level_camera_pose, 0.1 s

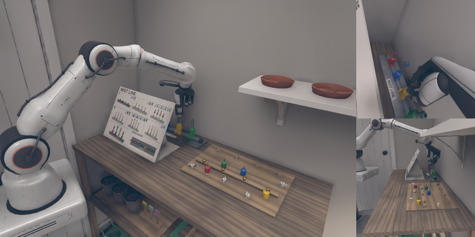R 15 489 1144, -1 100 0, -1 0 100, 22, tips 21 45 176, 33 88 178, 9 88 178, -14 57 94, -30 55 84. Base. Camera 639, 1 41 91, 100 -2 0
R504622536499600500499500600022t500500500i500500500m500500500r500500500l500500500 B500500500

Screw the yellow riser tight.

R504622536499600500500500600019t500502500i500498500m500496500r500500499l501500500
